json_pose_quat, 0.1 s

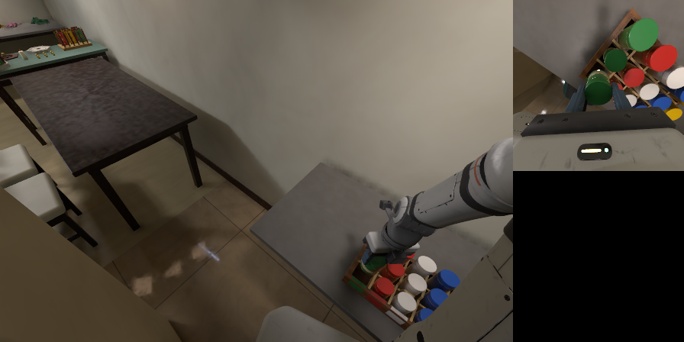R 382 -12 150, 0 0 -100, 45 -89 0, 47. Base. Camera -3 184 773, 64 30 -71, 42 -91 0
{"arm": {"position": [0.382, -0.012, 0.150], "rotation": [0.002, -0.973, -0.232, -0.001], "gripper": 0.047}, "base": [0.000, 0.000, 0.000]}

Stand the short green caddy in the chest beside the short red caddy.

{"arm": {"position": [0.378, -0.014, 0.124], "rotation": [0.002, -0.973, -0.233, -0.001], "gripper": 0.040}}
